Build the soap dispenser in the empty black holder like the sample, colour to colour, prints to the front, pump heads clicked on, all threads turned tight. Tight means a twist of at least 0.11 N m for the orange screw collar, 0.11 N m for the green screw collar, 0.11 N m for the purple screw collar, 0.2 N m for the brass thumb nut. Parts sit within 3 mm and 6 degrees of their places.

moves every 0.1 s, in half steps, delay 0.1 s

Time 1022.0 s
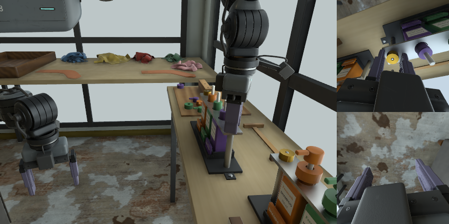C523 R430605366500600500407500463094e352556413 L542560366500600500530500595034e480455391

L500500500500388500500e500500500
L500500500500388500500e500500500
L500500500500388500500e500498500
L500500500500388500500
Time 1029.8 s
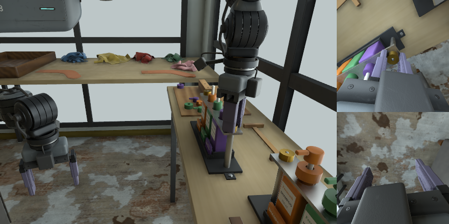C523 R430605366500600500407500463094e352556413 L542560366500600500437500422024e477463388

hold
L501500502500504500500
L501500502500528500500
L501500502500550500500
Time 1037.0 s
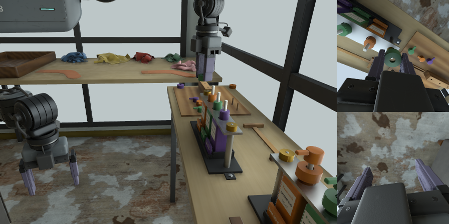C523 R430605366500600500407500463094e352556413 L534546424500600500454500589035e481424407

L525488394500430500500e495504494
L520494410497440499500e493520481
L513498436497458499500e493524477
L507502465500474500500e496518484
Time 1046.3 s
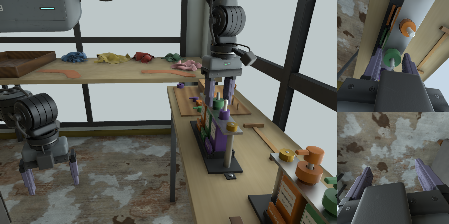C523 R430605366500600500407500463094e352556413 L540557397500600500592500540045e480443395

L500500500500390500500
L500500500502388499500e503492505
L500500500500388500500e496504496
L500500500500390500500e496504496
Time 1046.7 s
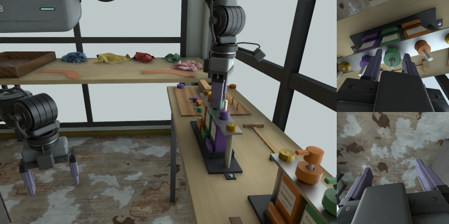C523 R430605366500600500407500463094e352556413 L540557397500600500530500595045e481439397

L499500498500390500500e501498502
L499500498500390500500e500500500
L500500500500388500500e499502498
L500500500500388500500e499502498
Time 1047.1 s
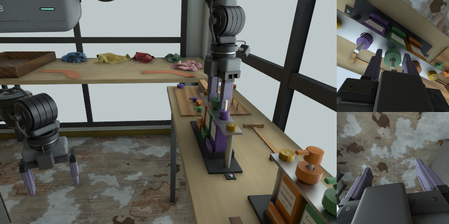C523 R430605366500600500407500463094e352556413 L540557397500600500448500586045e481440397

L500500500500390500500e500500500
L500500500500388500500e502496504
L500500500500388500500
L501500502500400500500
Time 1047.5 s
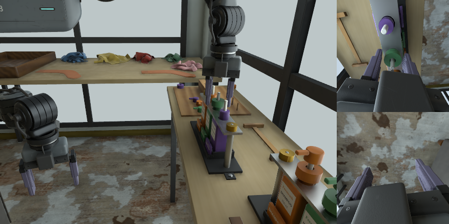C523 R430605366500600500407500463094e352556413 L540557397500600500401500517045e481439397

L500500500500422500500
L500500500500440500500
L500500500500446500500e530466537
L500500500500456500500e552450564
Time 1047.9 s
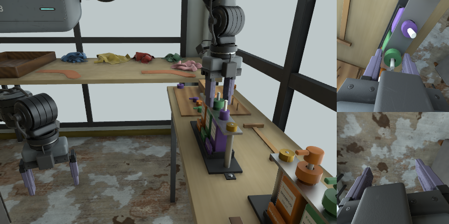C523 R430605366500600500407500463094e352556413 L540557397500600500408500461045e484435400

L502498499500476500500
L500498500
hold
hold
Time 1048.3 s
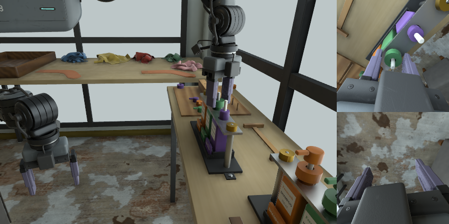C523 R430605366500600500407500463094e352556413 L540557397500600500416500446045e490429408

L501500502500502500485
hold
hold
hold
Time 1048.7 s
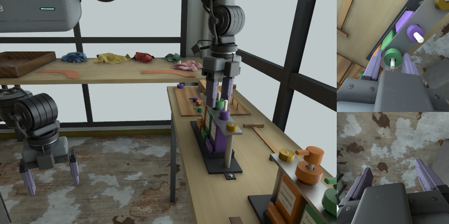C523 R430605366500600500407500463094e352556413 L540557397500600500415500447038e490429408

hold
hold
L500500500500516500495
L500500500500560500500
L502500499500598500500e474526466
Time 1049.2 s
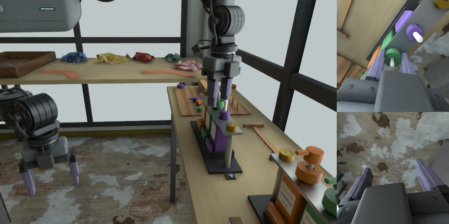C523 R430605366500600500407500463094e352556413 L540557397500600500413500451035e490429408

L502502499500610500500e456550444
L501502502502610499500e450568436
L500500500502610499500
L500500500500610500500
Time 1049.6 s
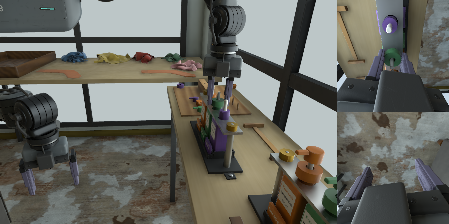C523 R430605366500600500407500463094e352556413 L540557397500600500404500528035e482439398

L501500502500610500500
L500500500500612500500
L500500500500612500500
L501500502500610500500
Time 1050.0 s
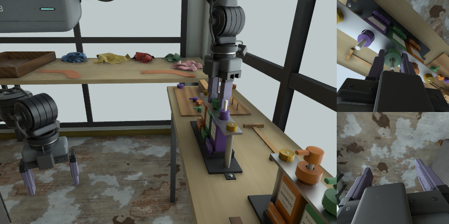C523 R430605366500600500407500463094e352556413 L540557397500600500458500591035e477446393

L501500502500610500500
L500500500502612499500e491520491
L500500500502612499500
L501500502500610500500
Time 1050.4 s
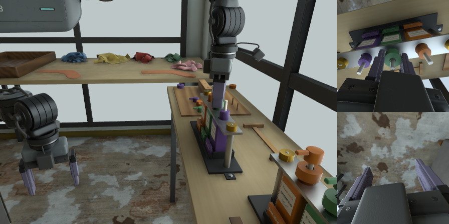C523 R430605366500600500407500463094e352556413 L540557397500600500541500591035e475453390

L501500502500610500500
L500500500500612500500e491528491
L500500500500612500500e499506498
L502500499500610500500e500500500
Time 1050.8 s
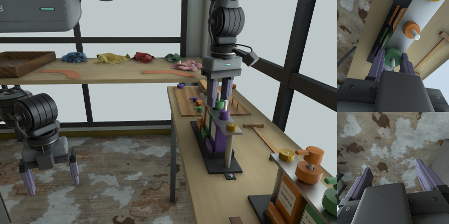C523 R430605366500600500407500463094e352556413 L540558397500600500596500529035e473459388

L503500501500610500500e500500500
L501500502500610500500e497500499
L501500502500610500500e497500499
L500500500499612498500e498494501
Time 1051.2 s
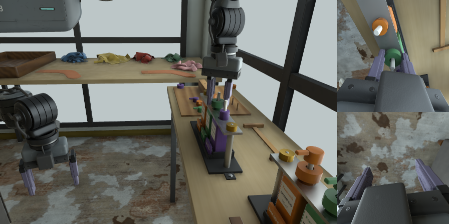C523 R430605366500600500407500463094e352556413 L540558397500600500585500447035e473459388

L500500500499612498500e500500500
L502500499500612500500e499506498
L502500499500610500500e500500500
L500500500500610500500e500500500
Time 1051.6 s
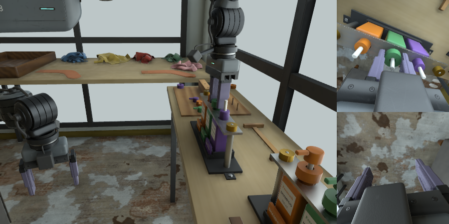C523 R430605366500600500407500463094e352556413 L540558397500600500516500401035e473459388

L500500500500610500500e500496500
L500500500500612500500
L500500500500612500500
L501500502500594500500e488546490
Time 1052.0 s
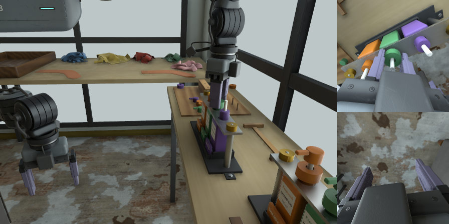C523 R430605366500600500407500463094e352556413 L540558397500600500436500423035e473460387

L500500500502550499500
L500500500502514499500
hold
hold
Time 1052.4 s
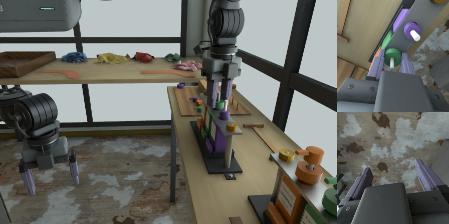C523 R430605366500600500407500463094e352556413 L539558397500600500410500456035e471466386

L502500499500502500513
hold
hold
hold
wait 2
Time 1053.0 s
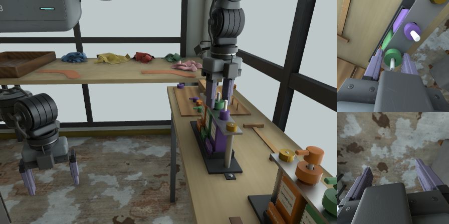C523 R430605366500600500407500463094e352556413 L540558397500600500410500457048e472466386

L499492503
L498474501e492502497
L500452504500496500500
L498436519500488500500e496458504
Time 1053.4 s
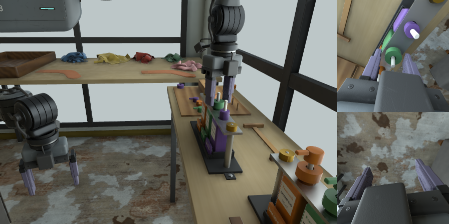C523 R430605366500600500407500463094e352556413 L540555397500600500410500457048e471466386

L495434543500478500500e498436510
L488452571500464500500e507424519
L487478594500452500500e517422525
L482508607500444500500e530450525
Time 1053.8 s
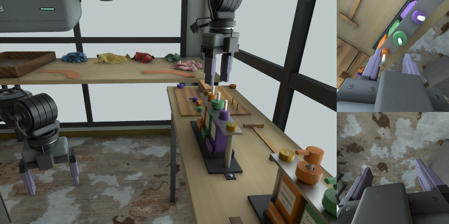C523 R430605366500600500407500463094e352556413 L539542407500600500419500442048e471453388

L481526614501440502500
L482532616501438502500
L484532615502438499500
L482534616502438499500e569512530
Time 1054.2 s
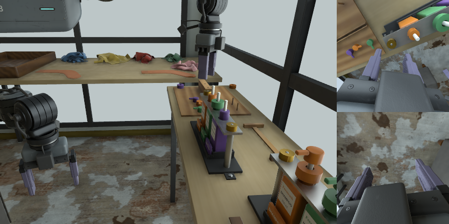C523 R430605366500600500407500463094e352556413 L535546432500600500452499412048e480448393

L482534616500440500500
L484532615500440500500
L484532615500438500500
L484532615500438500500
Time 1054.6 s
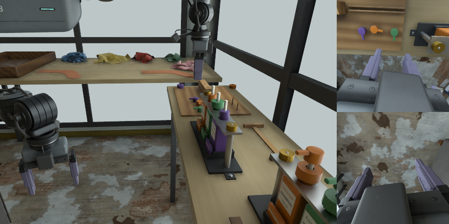C523 R430605366500600500407500463094e352556413 L531554458500600500498500400048e497452401

L482532616501440502500
L481532614501440502500e582522593
L482532616502440499500e575522601
L482532616502440499500e566526610
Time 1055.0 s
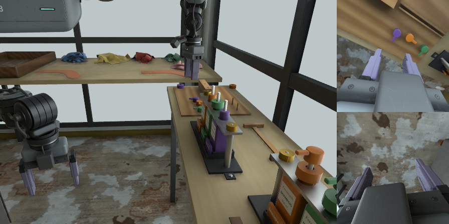C523 R430605366500600500407500463094e352556413 L528561483499600500544500410048e518457420

L482532616500438500500
L483532614500438500500
L483532614502440499500
L483532609502442499500
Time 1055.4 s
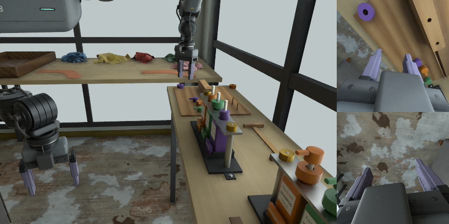C523 R430605366500600500407500463094e352557413 L524568509500600500581500441048e531463446

L485532595500450500500
L490532565500466500500
L496526536500480500500
L500512513
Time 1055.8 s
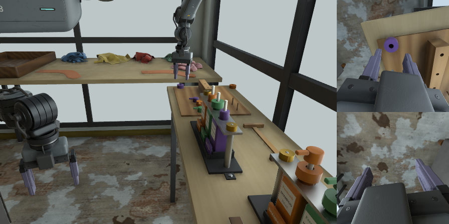C523 R430605366500600500407500463094e352556413 L521576530500600500597500474048e534468468

hold
hold
L499500498
L499506498
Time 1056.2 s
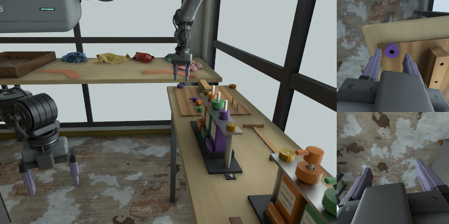C523 R430605366500600500407500463094e352556413 L521577532500600500598500478048e534469471

L498522496
L496536497
L497540499
L498534501
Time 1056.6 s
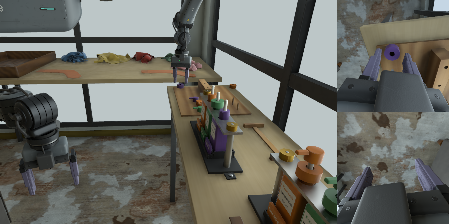C523 R430605366500600500407500463094e352556413 L521582531500600500597500478048e534470473

L500518500
hold
hold
hold
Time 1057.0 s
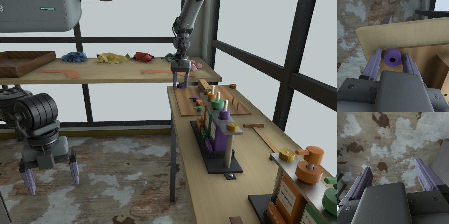C523 R430605366500600500407500463094e352556413 L521587531500600500597500478048e534471475

L500500500500500500482
hold
hold
hold
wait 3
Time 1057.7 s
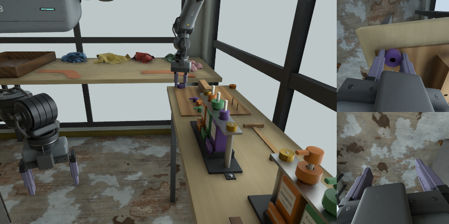C523 R430605366500600500407500463094e352556413 L521587531500600500597500478035e534471475

hold
L500492500500498500495
L502472495500496500500
L504458476500488500500
L509456442500470500500
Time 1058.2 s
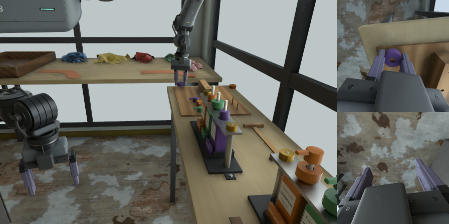C523 R430605366500600500407500463094e352556413 L521582530500600500598500480035e534470473

L513458413500454500500
L516458394500444500500
L516460385500440500500
L517460382500438500500
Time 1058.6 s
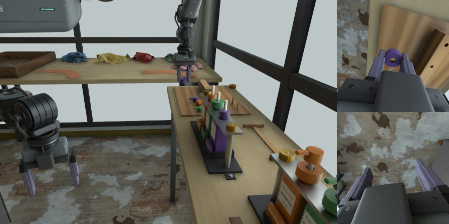C523 R430605366500600500407500463094e352556413 L524573510500600500599500517035e532462454

L517460382500438500500
L517458382498436501500
L515458383498436501500e430430414
L517460382500436500500e421432423
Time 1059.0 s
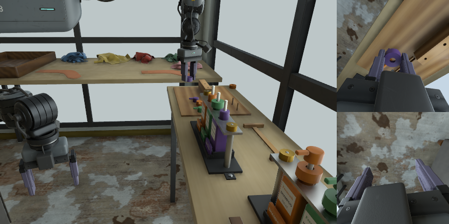C523 R430605366500600500407500463094e352556413 L527563483500600500579500561035e521448430

L517460382500436500500e416438430
L517460382500436500500e412444441
L517460382500436500500e414448453
L518458384500438500500
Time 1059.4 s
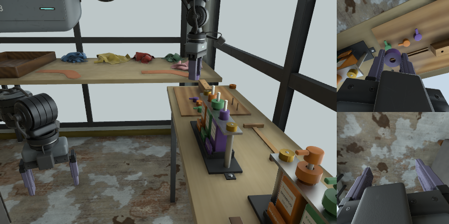C523 R430605366500600500407500463094e352556413 L530554457500600500542500591035e502433414

L518458384498438501500
L517460382498436501500
L517462382500434500500e444468495
L518468379500434500500e458474501
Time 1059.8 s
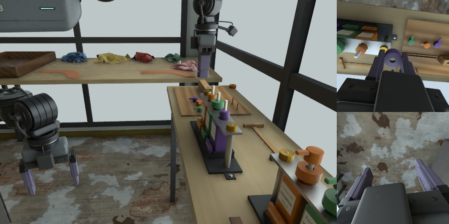C523 R430605366500600500407500463094e352556413 L534545431500600500495500600035e485424408

L518478379500434500500e476486501
L519490377500434500500e489502492
L519498377497434499500e490526471
L518502379497434499500e487548455
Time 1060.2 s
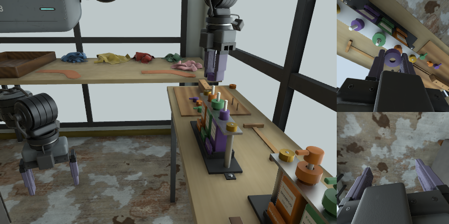C523 R430605366500600500407500463094e352556413 L537541403500600500447500585035e479421408

L513504393498442501500e490552458
L510506421500456500500e497542472
L508506453500472500500e501526484
L502506481498488501500
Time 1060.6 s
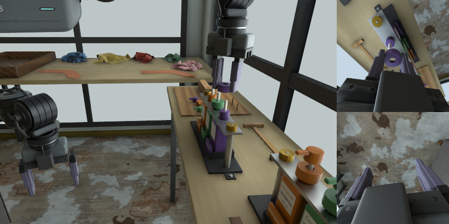C523 R430605366500600500407500463094e352556413 L540542382500600501419500559035e476431399

L501502497
hold
hold
L503510501500496500500
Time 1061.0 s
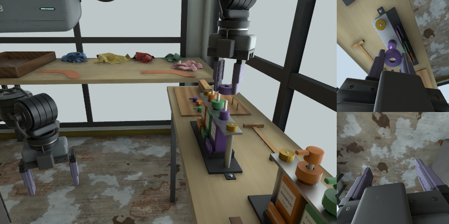C523 R430605366500600500407500463094e352556413 L540542381500600500417500556035e477433399

L504522503500494500500e504522489
L504526503502496499500e501530484
L503528501e502528486
L503530501500498500500e506524490
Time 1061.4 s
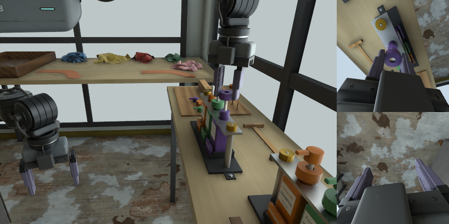C523 R430605366500600500407500463094e352556413 L541547382500600500416500554035e477437397

L501530502
L500526500
L500518500e497520490
L500514500e495522489
